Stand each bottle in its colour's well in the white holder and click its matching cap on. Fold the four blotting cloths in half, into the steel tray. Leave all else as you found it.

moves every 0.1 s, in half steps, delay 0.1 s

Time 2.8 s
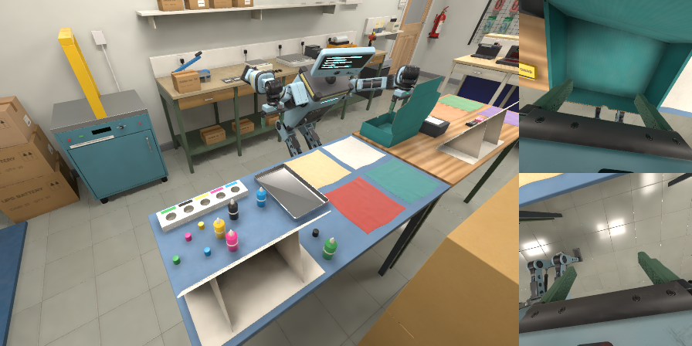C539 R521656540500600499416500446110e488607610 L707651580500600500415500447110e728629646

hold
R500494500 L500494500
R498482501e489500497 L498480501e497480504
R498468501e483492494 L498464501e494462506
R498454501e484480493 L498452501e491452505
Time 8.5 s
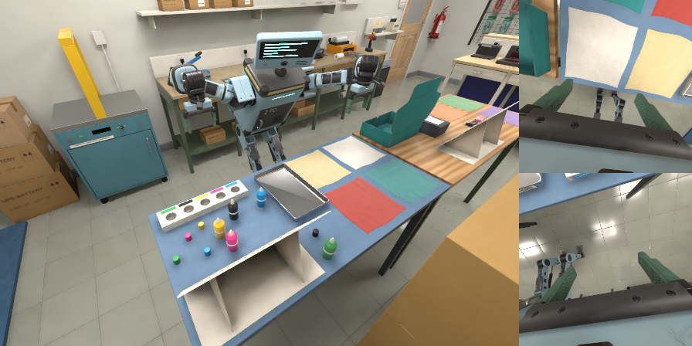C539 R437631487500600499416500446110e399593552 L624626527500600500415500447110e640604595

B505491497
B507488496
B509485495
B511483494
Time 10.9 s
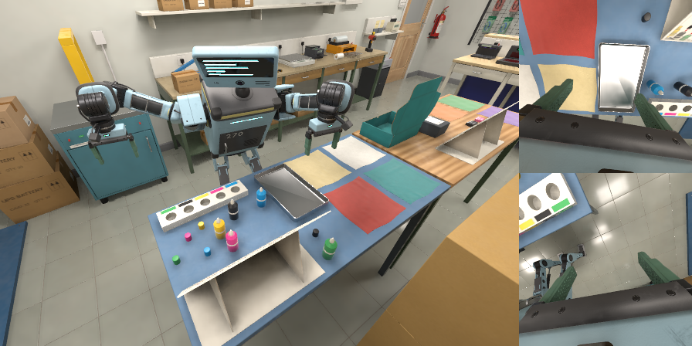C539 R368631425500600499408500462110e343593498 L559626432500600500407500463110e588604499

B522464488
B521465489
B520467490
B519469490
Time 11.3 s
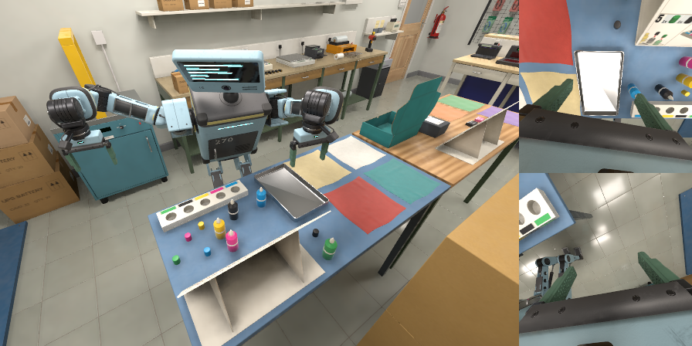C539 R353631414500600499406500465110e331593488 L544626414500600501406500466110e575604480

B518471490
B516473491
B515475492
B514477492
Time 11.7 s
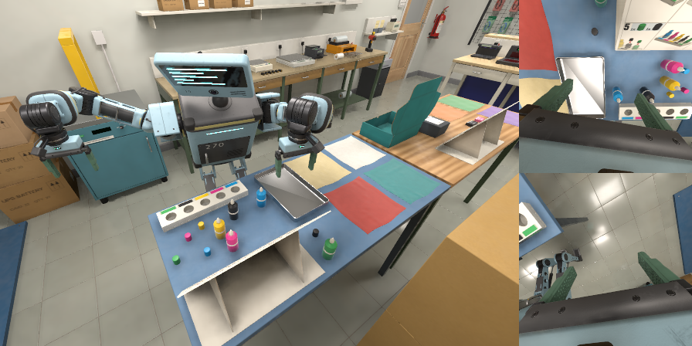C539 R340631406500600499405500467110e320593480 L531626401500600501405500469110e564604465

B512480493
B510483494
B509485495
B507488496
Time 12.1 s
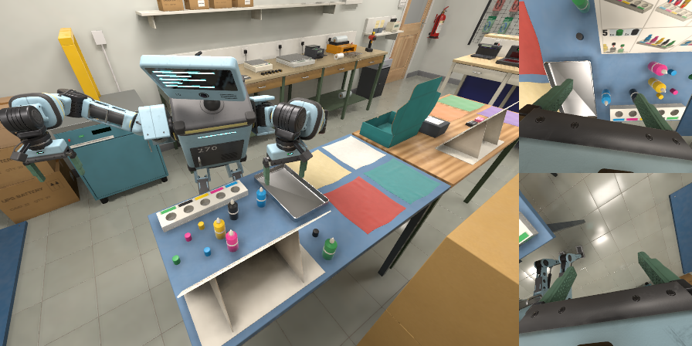C539 R331631401500600499405500469110e312593474 L522626392500600500404500471110e556604454

B506491497
B504494498
B502497499
hold
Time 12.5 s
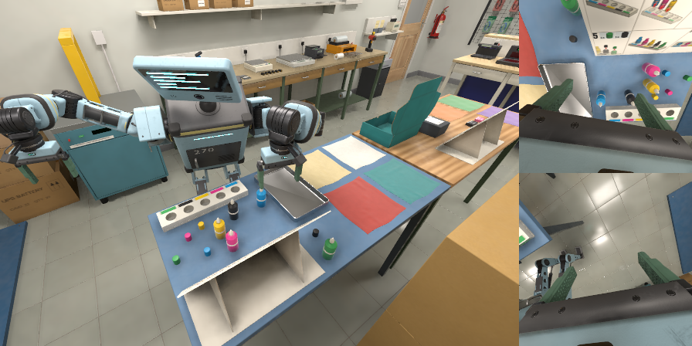C539 R328631398500600499405500470110e308593472 L519626388500600501404500471110e552604449

hold
hold
hold
hold
L509500504501492502465e507490508
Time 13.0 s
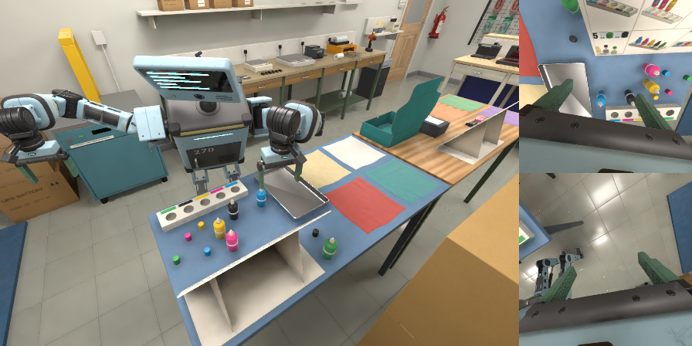C539 R328631398500600499405500470110e308593472 L519626388500600500404500471110e552604449

L521500509502484504500e516486516
L532500512503476505500e522484522
L539502513506470506500e523486526
L541504512506468506500e522484527
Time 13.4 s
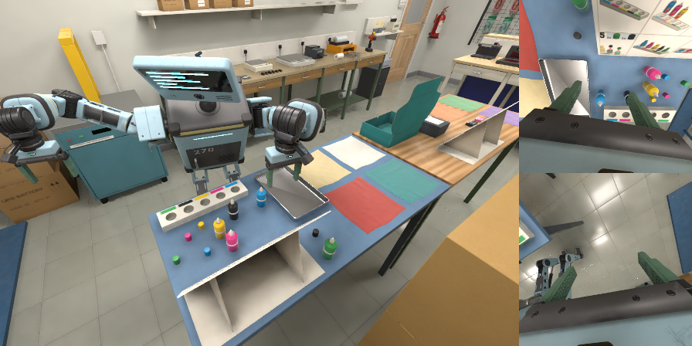C539 R328631398500600499405500470110e308593472 L523626389498600502408499461075e555601452

L541502512506468506500e521486525
L541504512506468506500e519484526
L541504507504468507500e518486524
L540506506504466507500e517498518
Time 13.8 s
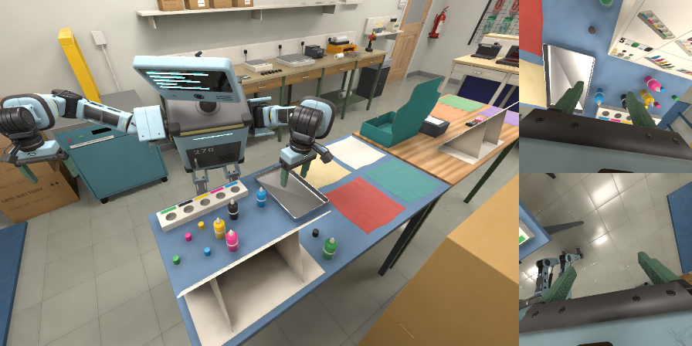C539 R328631398500600499405500470110e308593472 L531627392492600505420497440075e559598458

L537508505506468506500e514504513
L537508505506468506500
L533508502506468506500
L532510500507468508500
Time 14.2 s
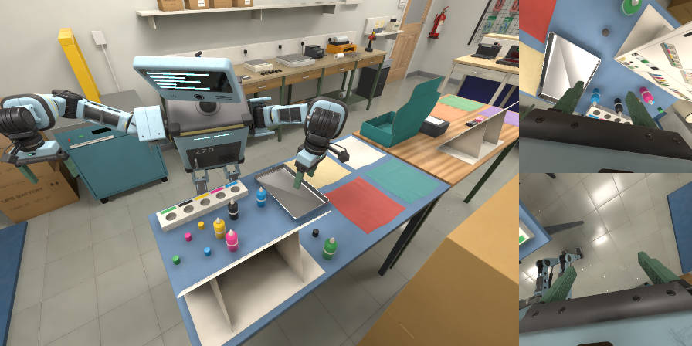C539 R328631398500600499405500470110e308593472 L540628393486599506438496422075e563598461

L531510499506468506500
L529510495506468506500
L527510494506468506500
L525512491506468506500
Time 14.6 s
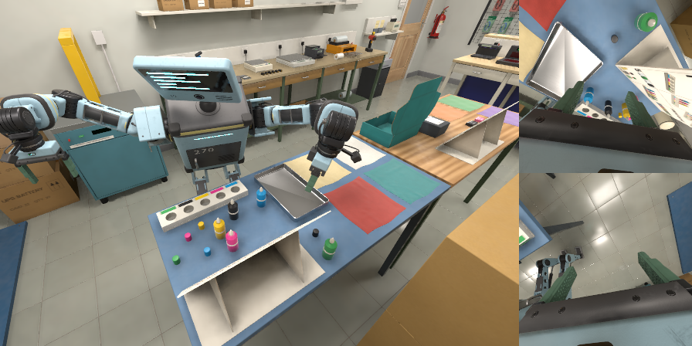C539 R328631398500600499405500470110e308593472 L546630392480598506459497409075e565600462

L524512489504468507500
L520512487504468507500
L517512486501468506500
L515514482499468507500
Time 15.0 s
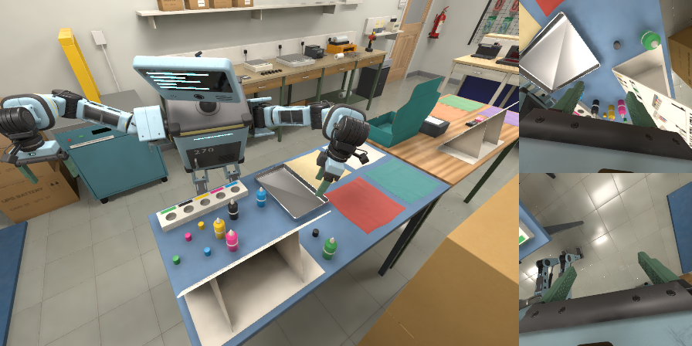C539 R328631398500600499405500470110e308593472 L552633390473596504482499402075e565603462

L517514481498466508500
L518518479498468508500
L520520478498468508500
L519522476498468508500
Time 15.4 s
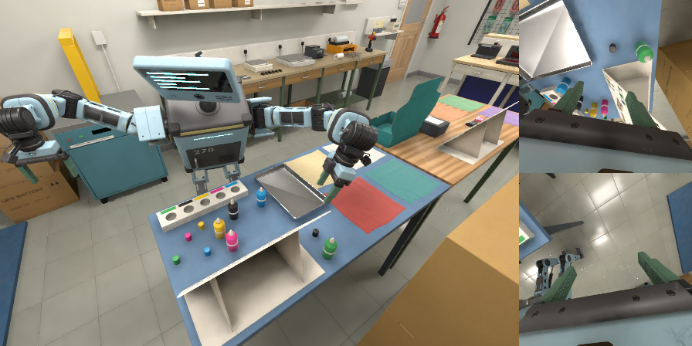C539 R328631398500600499405500470110e308593472 L555636386468595496507498400075e567605462

L519524476495468507500
L518526474495468507500
L519528473498468508500
L521530472498468508500
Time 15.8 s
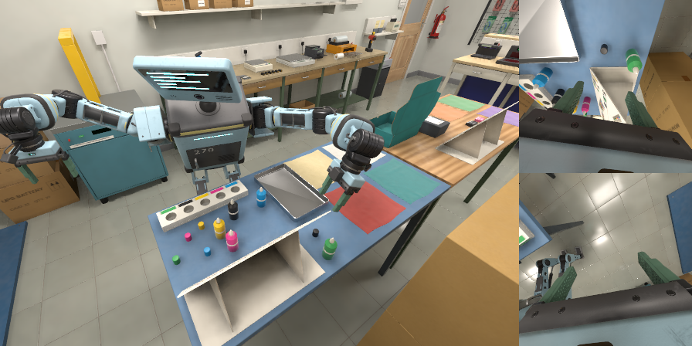C539 R328631398500600499405500470110e308593472 L559641381464592485531497405075e569609463

L520530471496468509500
L520532471495466507500
L522534470497468506500
L522536470498468508500
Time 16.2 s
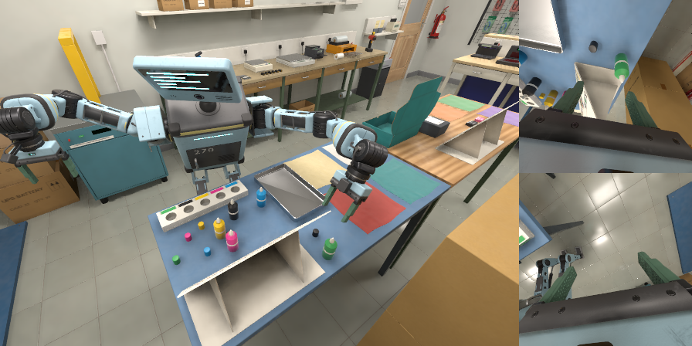C539 R328631398500600499405500470110e308593472 L563648374464590474554498416075e570613463

L519534469498468508500
L516526475497474506500
L511518483497484504500
L507510492498492501500
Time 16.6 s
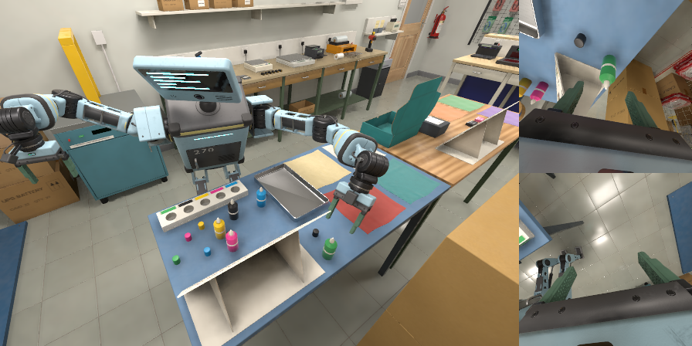C539 R328631398500600499405500470110e308593472 L567655368465587465571500430075e570617462

hold
hold
L495510498
L489524492
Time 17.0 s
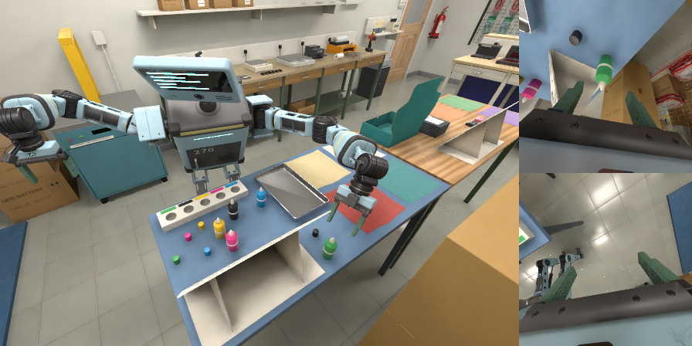C539 R328631398500600499405500470110e308593472 L568656367466587463574500432075e570618462

L484538488
L480546484
L479550482
L480548481
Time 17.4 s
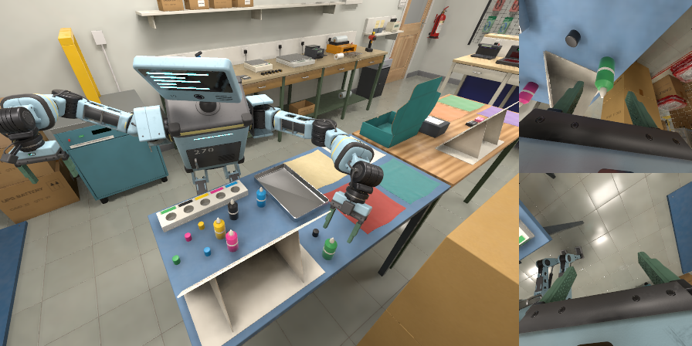C539 R328631398500600499405500470110e308593472 L565664365466587463574500432075e569621461

L482548480
L482546480
L484536484
L490526490
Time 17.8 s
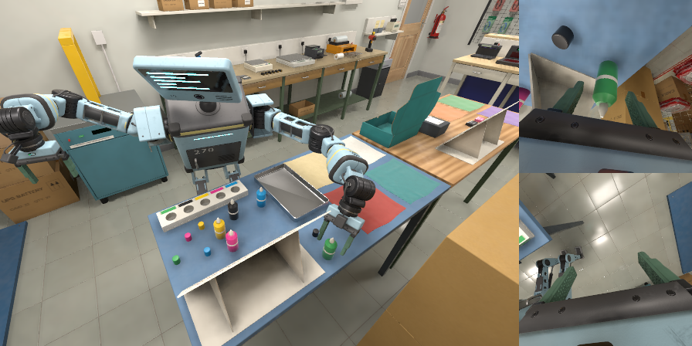C539 R328631398500600499405500470110e308593472 L561674360466587463574500432075e566626457

L497512495
L499504498
hold
hold
L500500500500500500494
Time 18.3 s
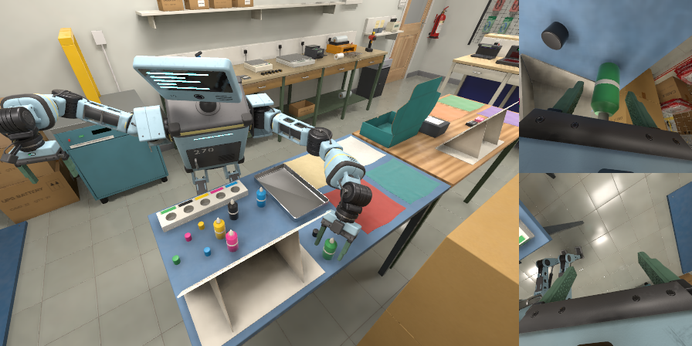C539 R328631398500600499405500470110e308593472 L559678359466587463574500432075e564628455

hold
L500500500500500500494
L500500500500500500494
L500500500500500500494
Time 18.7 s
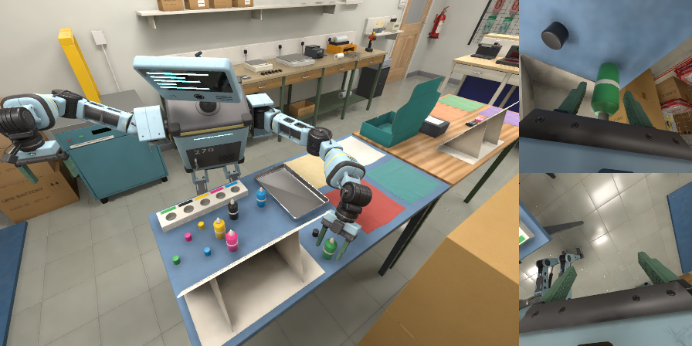C539 R328631398500600499405500470110e308593472 L559678359466587463574500432063e564628455

L500500500500500500494
L500500500500500500494
L500500500500500500494
L500500500500500500494
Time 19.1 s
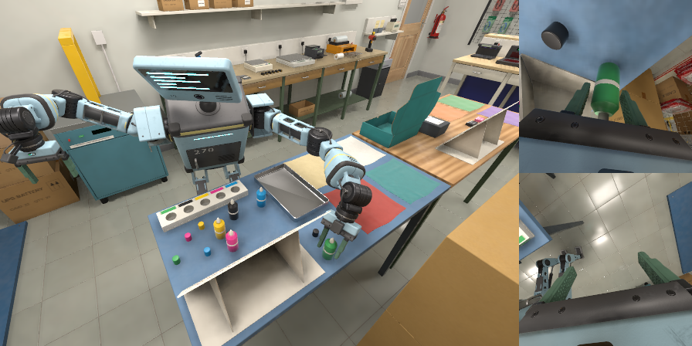C539 R328631398500600499405500470110e308593472 L559678359466586463574500432051e564628455

L500500500500500500494
L500500500500500500494
L500500500500500500494
L500500500500500500494
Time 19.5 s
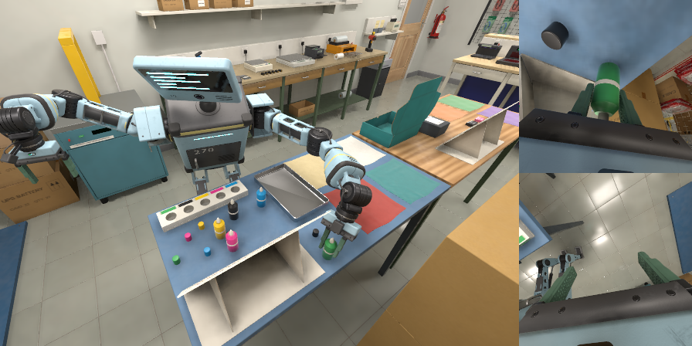C539 R328631398500600499405500470110e308593472 L559678359466586463574500432040e564628455

hold
hold
L500500500500500500494
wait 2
L506478506
L511452512
L512428521
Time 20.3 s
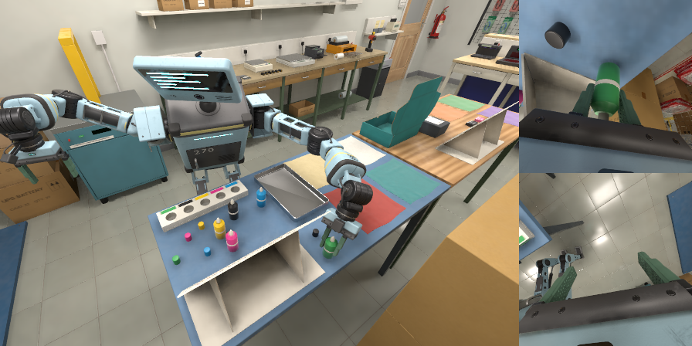C539 R328631398500600499405500470110e308593472 L560675360466587463574500432039e565627456

L506418531e525454532
L498418549
L487424567
L474438576
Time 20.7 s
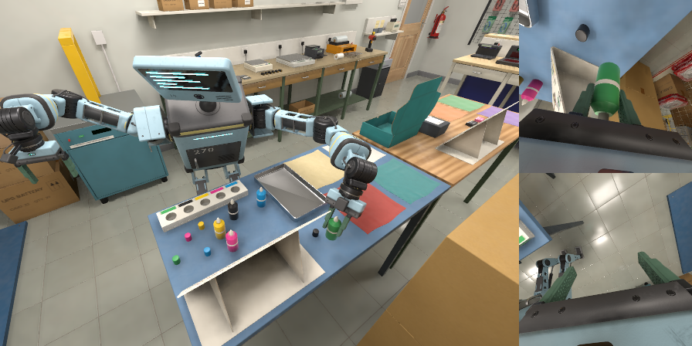C539 R328631398500600499405500470110e308593472 L561658368467587463574499433039e571618463

L464452575
L450468571
L438478566
L426484561e517488548
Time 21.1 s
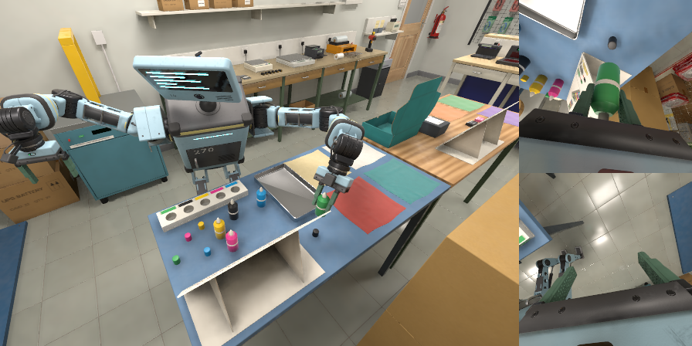C539 R328631398500600499405500470110e308593472 L552649384467587463574499433039e580614479

L418486559e511486537
L412488556e506488524
L407490551e501490511
L406492545e497484504
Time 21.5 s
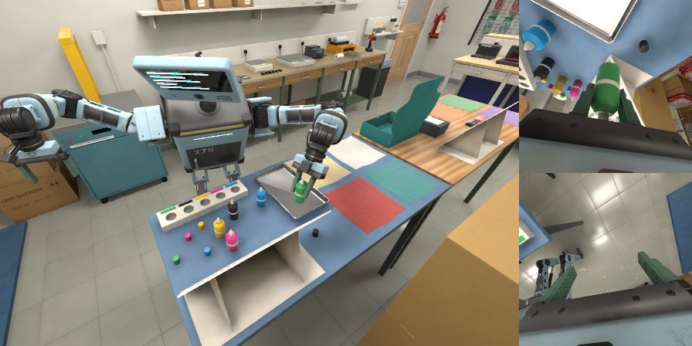C539 R328631398500600499405500470110e308593472 L534646397467587463574499433039e582612487

L409496539
L411496533501502502500
L412500526501504502500
L408500519501504502500
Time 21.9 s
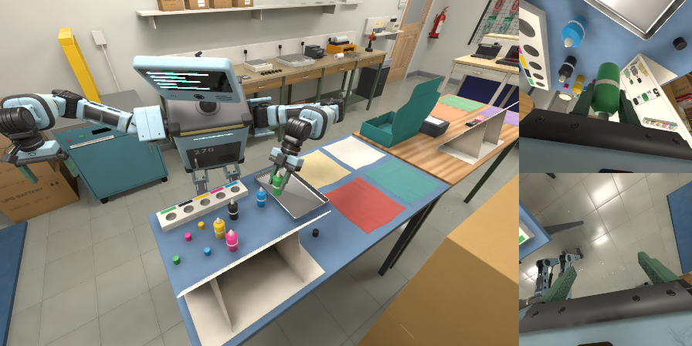C539 R328631398500600499405500470110e308593472 L515645405466587463574500432039e581609486

L403500515500504500500
L400500510500504500500e466470446
L398500506500504500500e458468441
L396500503500506500500e451472436
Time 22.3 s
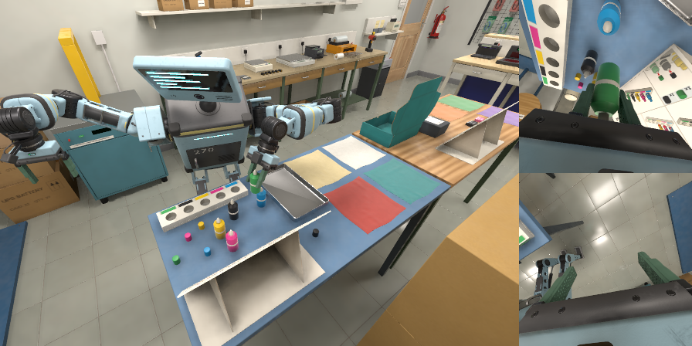C539 R328631398500600499405500470110e308593472 L494645408465587464572500430039e575604476

L396502498e443472433
L397500495501504502500e437472436
L400502496501504502500
L401502495498504501500
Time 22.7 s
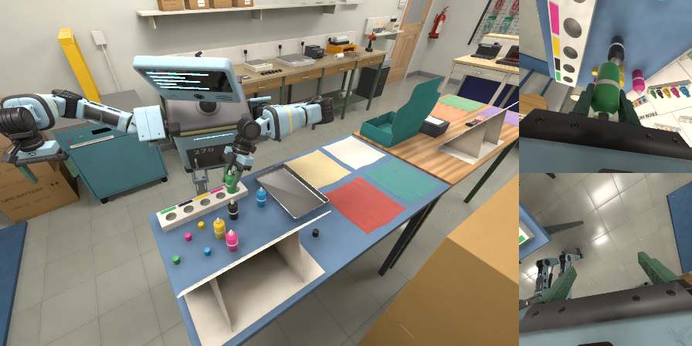C539 R328631398500600499405500470110e308593472 L471646408464587466569500428039e563597462

L403504494498504501500
L407510492
L411518492e420490455
L413528491e418494459
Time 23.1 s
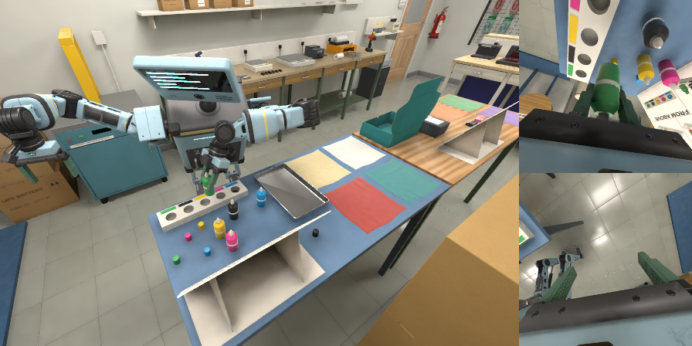C539 R328631398500600499405500470110e308593472 L450648407463587466568500426039e546595449

L414538488e418506459
L415550487e419518460
L419554485e419522465
L436544487
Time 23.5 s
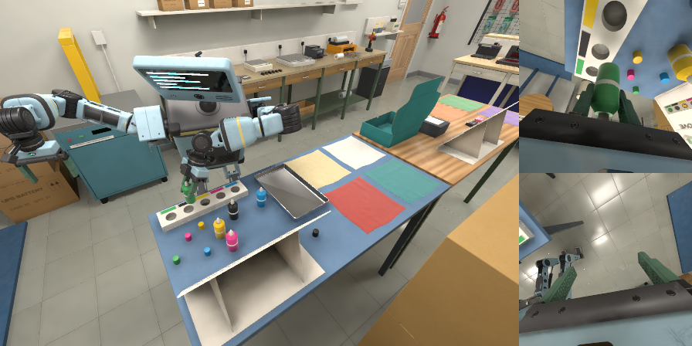C539 R328631398500600499405500470110e308593472 L431657404463587467568500426039e528595440

L457530492
L479516495
hold
hold
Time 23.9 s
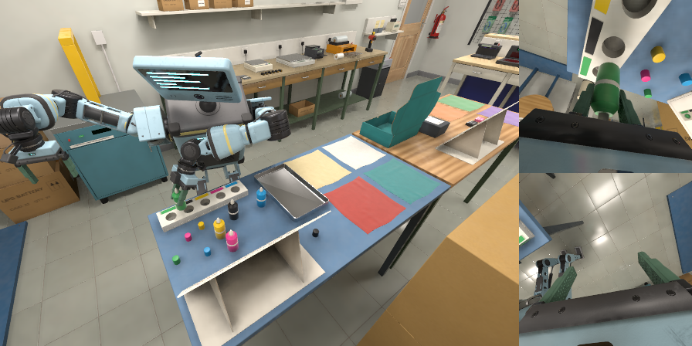C539 R328631398500600499405500470110e308593472 L423663403463587466568500426039e518599436

hold
hold
L488500495
L474502487
L465504483
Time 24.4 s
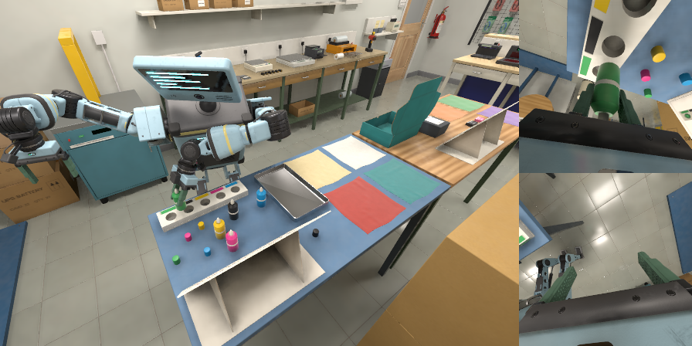C539 R328631398500600499405500470110e308593472 L422663402463586466568500426039e517599436

L463508482
L468514483
L474520487
L486522492
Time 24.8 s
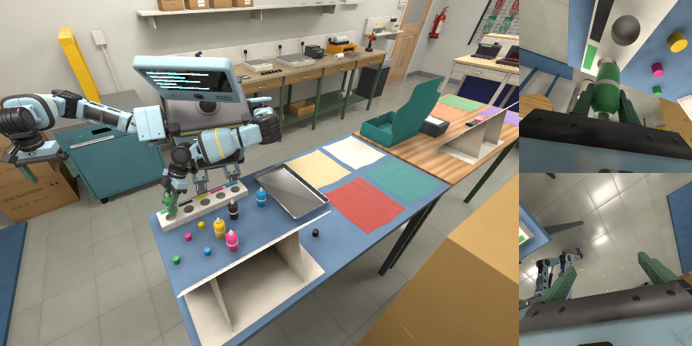C539 R328631398500600499405500470110e308593472 L415665399463587467568500426039e509602434

L494520497e492522493
L497512499
hold
hold
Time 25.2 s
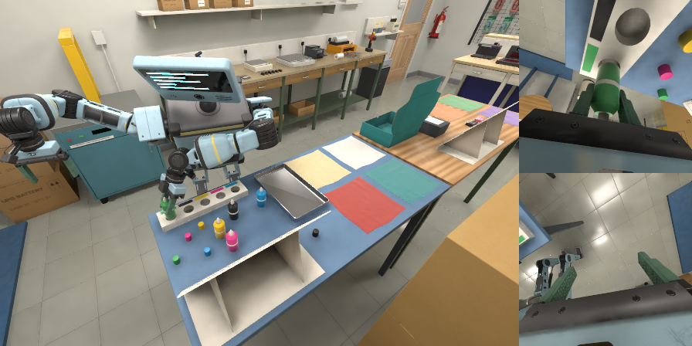C539 R328631398500600499405500470110e308593472 L413669397463587466568500426039e507606433

hold
L500504500
L500508500
L500510500
L500510500
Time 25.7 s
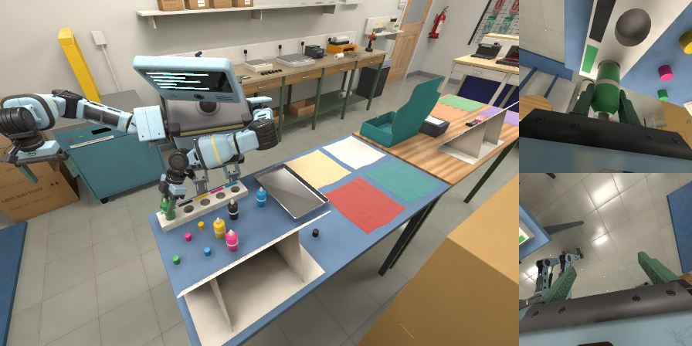C539 R328631398500600499405500470110e308593472 L413670397463587466568500426039e507607433

L498510501
L498510501
L500510500
L500510500
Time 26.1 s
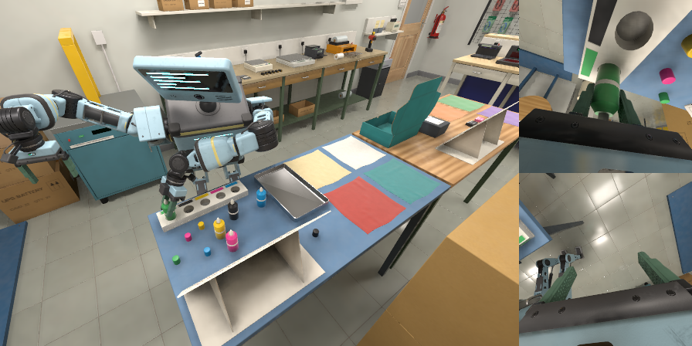C539 R328631398500600499405500470110e308593472 L412672397463587466568500426039e507608433

L500510500
L500510500
L500510500
L500510500
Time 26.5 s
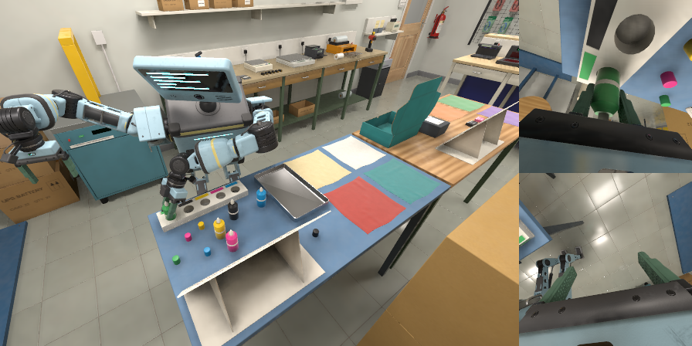C539 R328631398500600499405500470110e308593472 L412674397463587466568500426039e506609432

L500510500
L501508502
L501510502
L500500500
